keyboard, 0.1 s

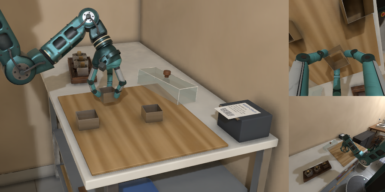R -113 473 1100, 0 100 0, -84 0 55, 52, tips 0 -36 152, 27 16 151, -31 18 152. Camera 541, 1 40 91, 100 -2 0

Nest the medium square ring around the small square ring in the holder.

> r6 x15
